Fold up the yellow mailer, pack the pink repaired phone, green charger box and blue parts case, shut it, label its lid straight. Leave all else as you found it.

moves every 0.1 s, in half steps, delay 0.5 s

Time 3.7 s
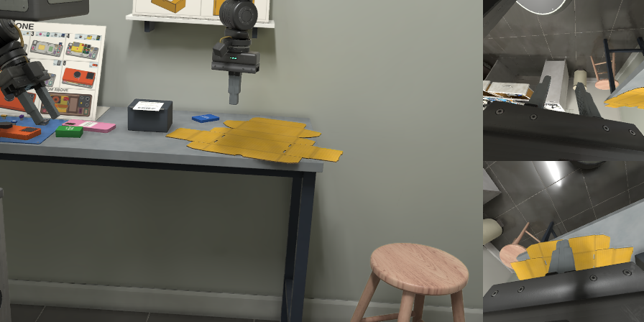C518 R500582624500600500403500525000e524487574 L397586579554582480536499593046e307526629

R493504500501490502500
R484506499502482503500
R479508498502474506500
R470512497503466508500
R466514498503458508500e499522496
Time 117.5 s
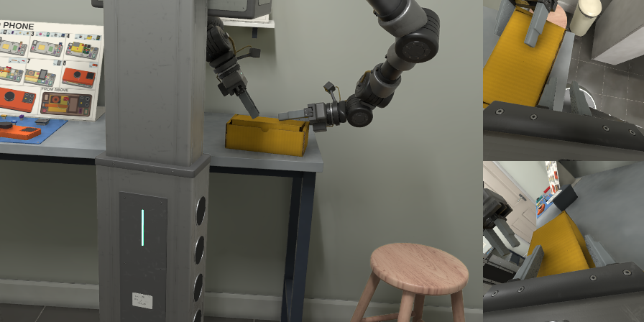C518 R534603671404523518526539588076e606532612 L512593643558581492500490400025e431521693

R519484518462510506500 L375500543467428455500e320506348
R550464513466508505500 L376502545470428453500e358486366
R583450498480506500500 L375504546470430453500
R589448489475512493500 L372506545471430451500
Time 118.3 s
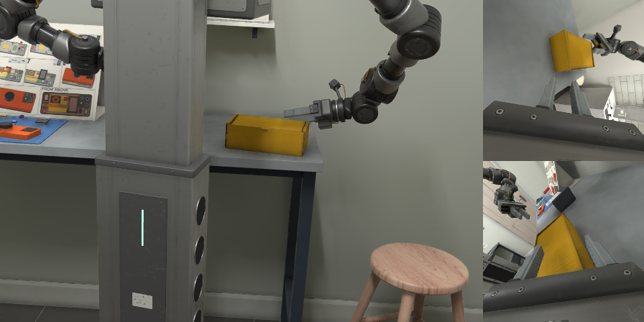C518 R540599672405524518527544585075e607530613 L465590655582551525557430457025e351538657

R512488499438536477500 L413540550489448448500
R512488496438536477500 L455546541503468460500
R511486494439536478500 L490544527513486473500
R512488493439536478500 L506528515512496486500
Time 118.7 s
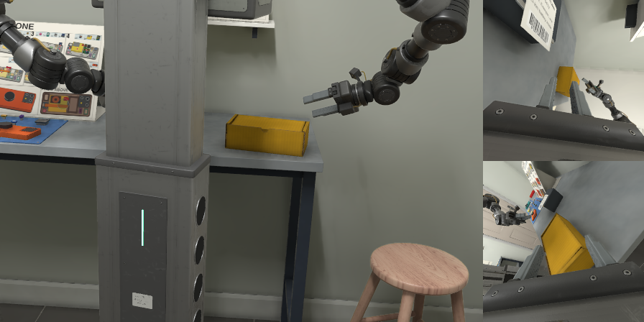C518 R553591670413541525548564560075e618518602 L436591664575532557538407503025e336533638

R511488492442534479500
R508490494454528482500 L501502502
R505492494468520487500
R502496496482510493500
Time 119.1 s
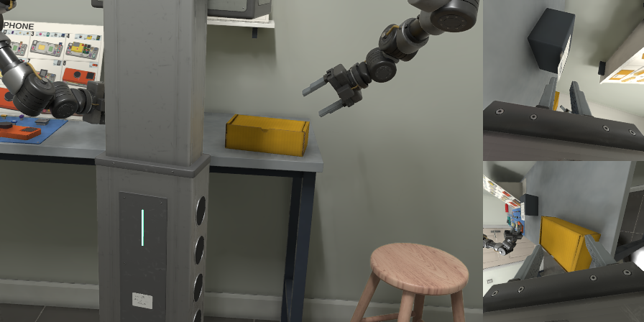C518 R555589670425562524566572522075e621513600 L425598672566516573511401512025e339539632

hold
hold
hold
hold
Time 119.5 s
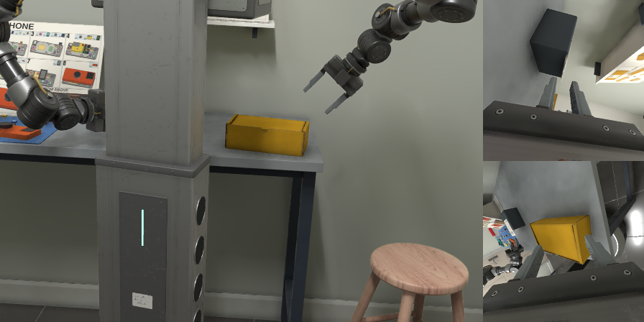C518 R557587668439578513575563480075e621508606 L426600673566510574507401508025e344545629

R500500500500500500460 L516502521
R500500500500500500460 L531506539
R500500500500500500460 L540506547
R501500502500500500460 L533506538
R500500500500500500460 L519502523
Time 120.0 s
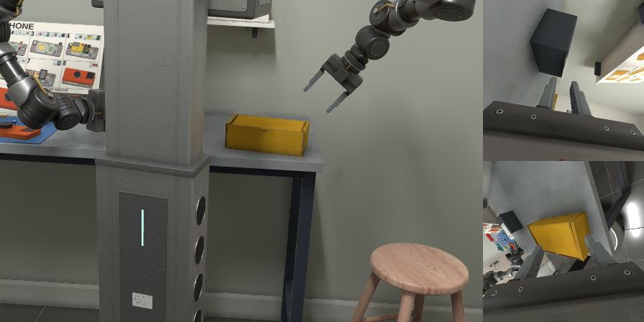C518 R557587668440579512576561477075e621508606 L426600673566511574507401508025e344545629

R500498500500500500460
R499498498500500500469
hold
hold
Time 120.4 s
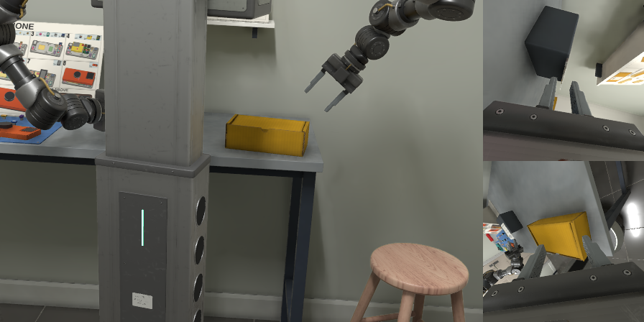C518 R557587668440579512576561477059e621508606 L431601679566510574507401508025e347547632

hold
hold
L500500500500500500475
hold
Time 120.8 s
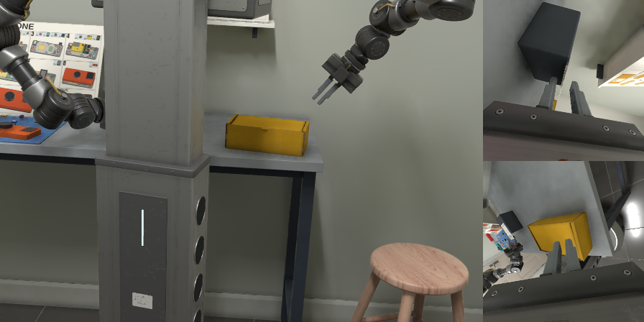C518 R557586668440579512576561477002e621508607 L434602682566510574507401508025e348548634

hold
hold
hold
hold
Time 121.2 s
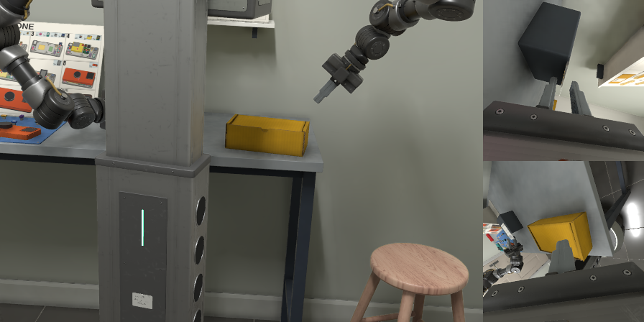C518 R557586668440579512576561477000e621508606 L434602682566511574507401508025e348548634

hold
hold
R480510500 L500486490
R461522501500502500500 L501468477
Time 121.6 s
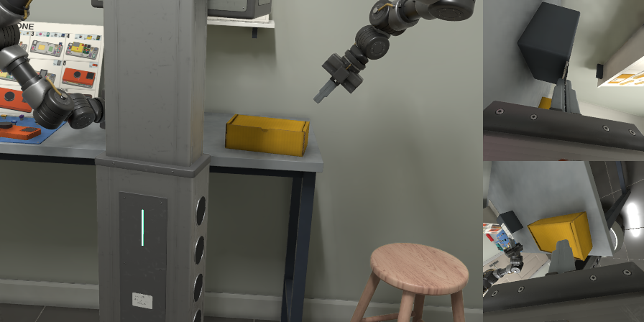C518 R557586668440579512576561477000e621508606 L434601682566510574506401508000e348548634

R448526501 L501452454e475480493
R456522501500502500500 L507442445e478482491
R473512500 L542452446502502499500
L581466455502506499500
R500502500 L615484467502508496500
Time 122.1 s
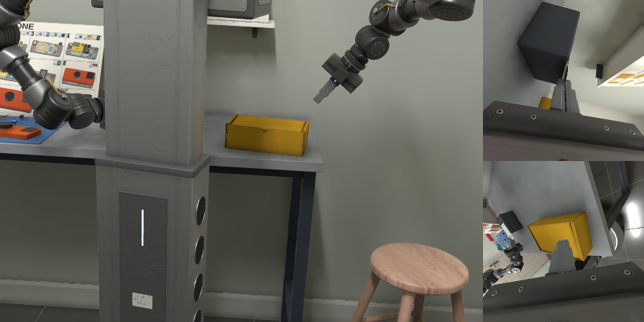C518 R556587668440579512576561477000e621508607 L434601682566510574506400508000e348547634

L628494477502508496500
L633498481502508496500e588562504
L628498482500508497500e592556509
L628498482500510497500
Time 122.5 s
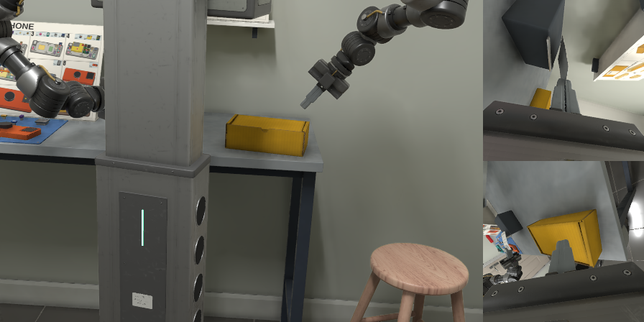C518 R548591668440579512575561476000e618513610 L436591672567511574507401508000e344545632

L630500481500510497500
L630500481500508497500
L630500481500508497500e606538498
L630498481500508497500e608530502
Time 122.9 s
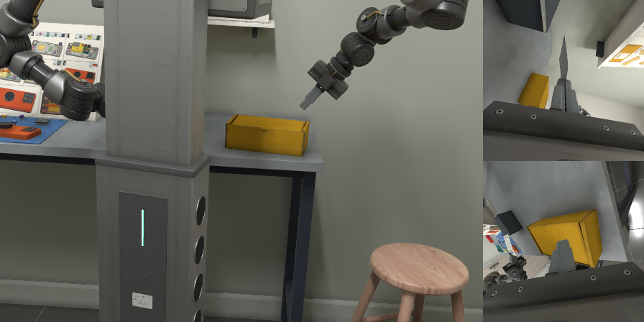C518 R548592668440579512575561476000e618513610 L460589666570508571505400506000e358556631

L630500481500508497500e612524499
L623508481500506497500
L614516480
L590518483500504500500
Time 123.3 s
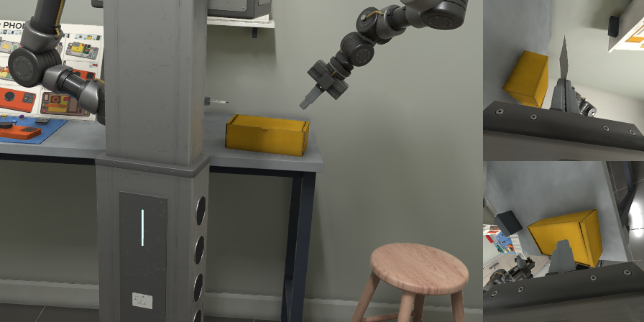C518 R548591668440579512575561476000e618513610 L485589662574506566503400506000e377566630

L562514486
L529508496
hold
hold
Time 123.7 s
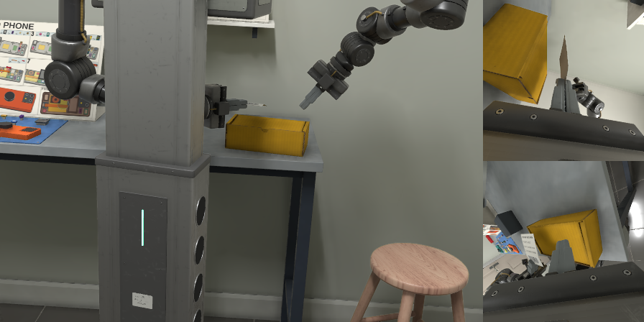C518 R548591668440579512575561476000e618513610 L511589658578504563501400505000e399571629

L499500498
hold
R490502503 L500510500
R469508505 L498526501
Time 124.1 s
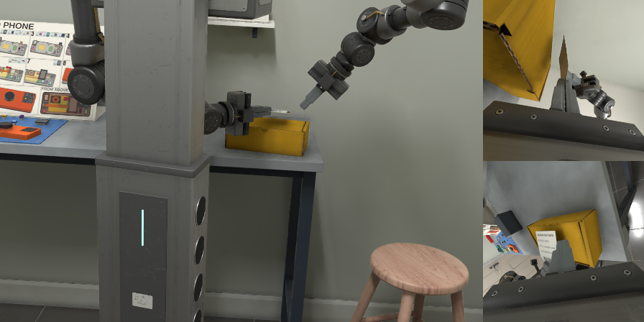C518 R548591668440579512575561476000e618513610 L525592656579504562501400505000e412572625

R440514513 L498536501
R415520516 L499534498
R415526516 L499522498
R438532511 L499510498
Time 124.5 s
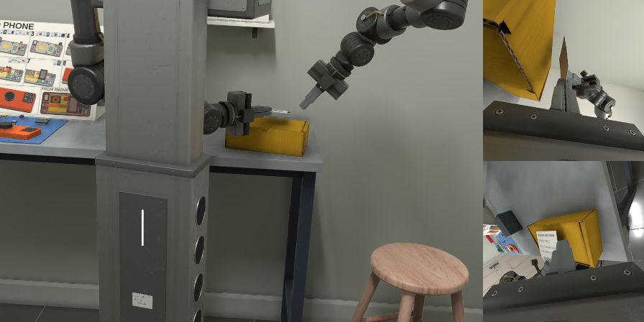C518 R548591668440579512575561476000e618513610 L524592655579504561501400505000e412572625

R468534507 L500502500
R490530503
R499522498
R500512497
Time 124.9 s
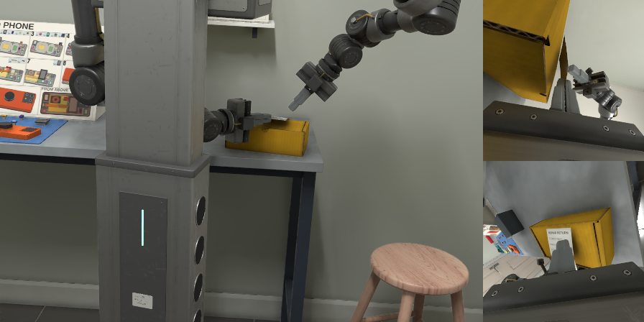C518 R538594670440579512575561476000e614517615 L524598656579504561501400505000e414572624

hold
hold
L499496498500500500514
L499492498
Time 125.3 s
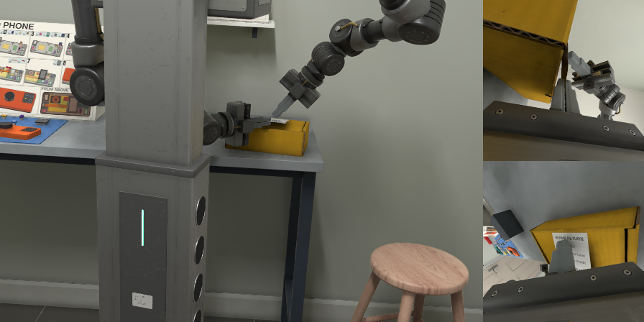C518 R529600672440579512575561476000e608523619 L524599655579504561501400505000e414572623

L499492498
L496496498
L487500490
L473498480
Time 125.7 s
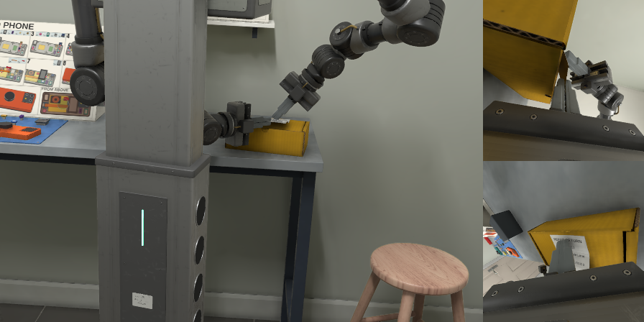C518 R529601672440579513575561476000e608524619 L524599656579504561501400505000e414572623

L460494473e464502495
R500500497 L450486470e453500497
R498486487 L439466475
R495474474 L434450482
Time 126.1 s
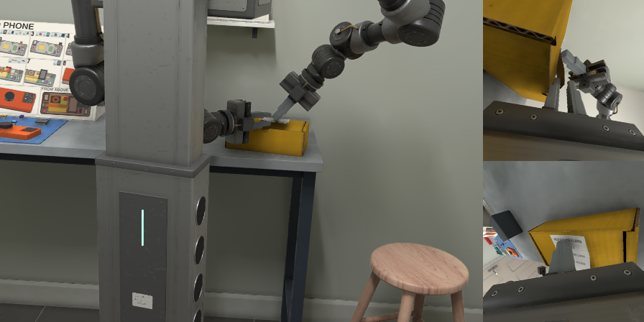C518 R529601672440579513575561476000e608524619 L524598655579504561501400505014e414572623

R492478459 L440450487
R491496454 L457464489
R492518466 L479482496
R499528486 L493494500
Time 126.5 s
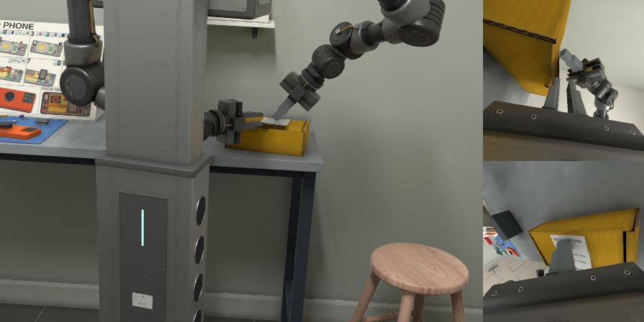C518 R529601672440579513575561476000e608524619 L517597651579504561501400505015e407572622

R502522499
R500508500
R499488496
R497474490
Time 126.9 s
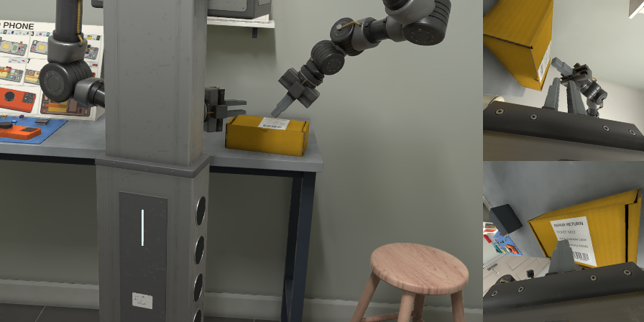C518 R528598665440579513575561476000e611523615 L506588648579504561502400505015e395571623

R495474474
R493484460
R493502460
R495516474
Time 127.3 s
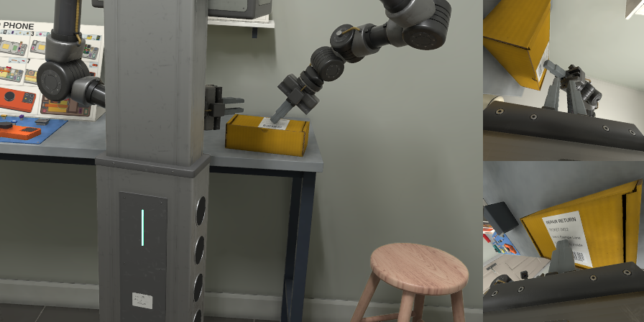C518 R528602663440579512575561476000e610525614 L505587648579504562501400505015e394571623

R495526486
R498526497
R498516501 L500500500
R500504500
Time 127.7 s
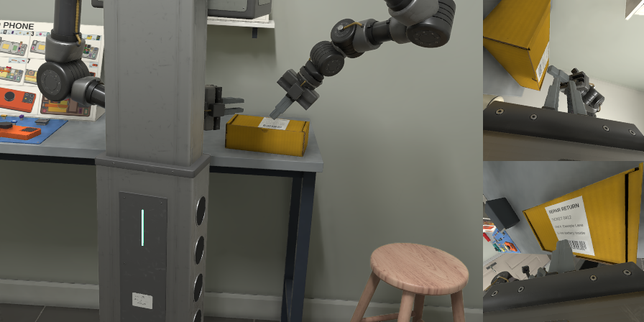C518 R527598659440579512575561476000e612523611 L505587648579504562501400505015e394571623

R504486499
R510468500
R530450507e525458497
R548446514e531450492
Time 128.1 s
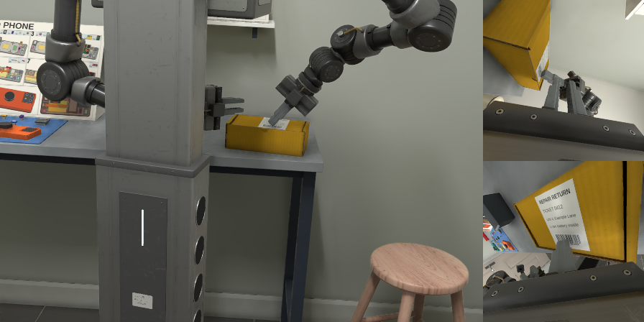C518 R526601655440579512575561476000e612525609 L505587648579504562501400505015e394571623

R552456516e527454490
R541472512
R523486508
hold
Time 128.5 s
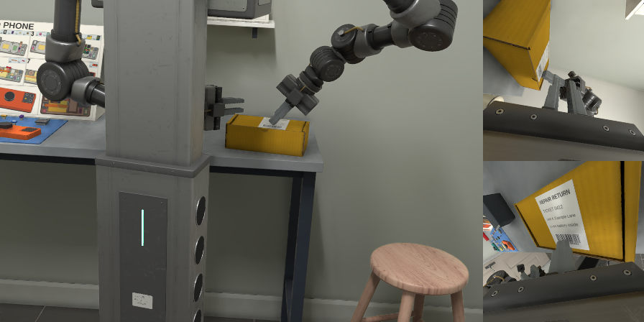C518 R527599655440579512575561476000e613524608 L505587648579504562501400505015e394571623

hold
hold
R518496504500500500540 L478492501500500500536
R542488509500500500540 L455482503
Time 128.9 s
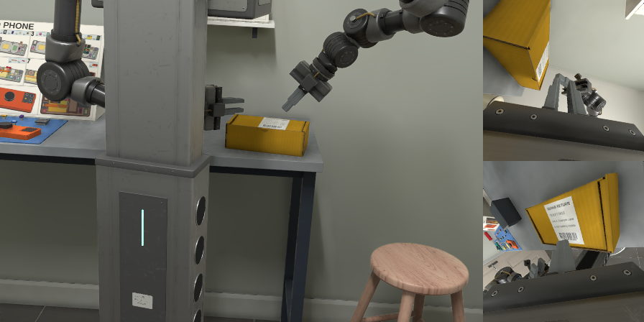C518 R536591658440579513575561476000e618516607 L505587648579504562501400505015e394571623

R572478514500500500540 L426472505e430484517
R590472518500500500540 L412468506e417476519
R602470519500500500540 L419470505e425476516
R599470519500500500540 L441478504e446480508
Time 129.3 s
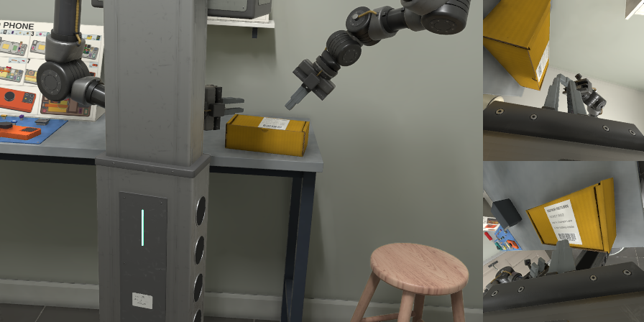C518 R537590658440579512575561476000e618515606 L505587648579504562501400505015e394571623

R581478515500500500540 L470488503
R556484511500500500534
R529494506
L500500500
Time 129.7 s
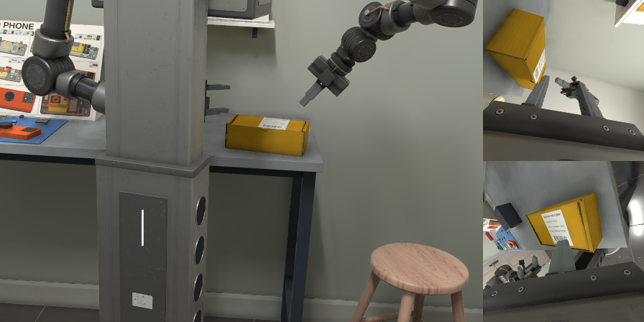C518 R549587660440579512575561476000e622509603 L493583649579504561502400505051e382568626

R500500500
hold
hold
hold
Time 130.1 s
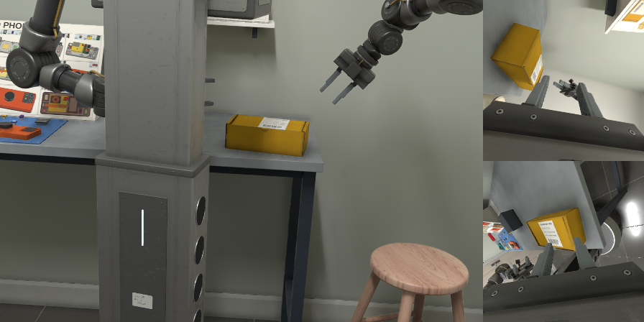C518 R565582663440579513575561476044e624503599 L485580649579504561501400505051e374565628

hold
hold
hold
hold
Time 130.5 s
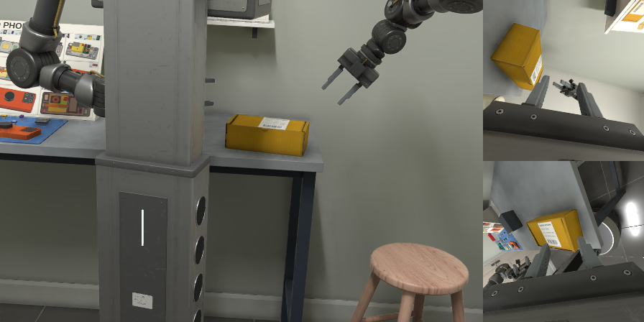C518 R567581663440579512575561476049e624503599 L485580649579504562501400505051e374565628

hold
hold
hold
hold
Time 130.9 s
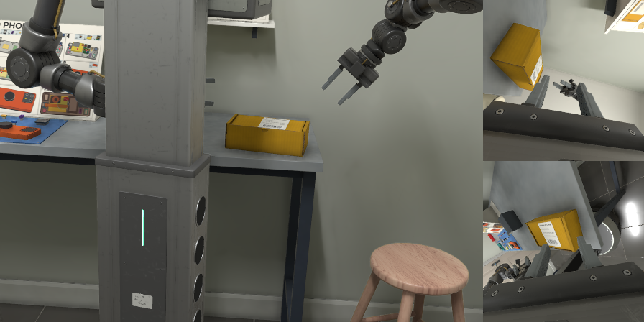C518 R567582663440579512575561476049e624503599 L485580649579504562501400505051e374565628

hold
hold
hold
hold
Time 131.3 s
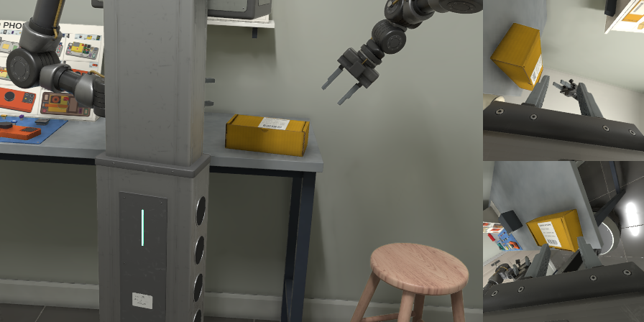C518 R567582663440579512575561476049e624503599 L485580649579504562501400505051e374565628

done
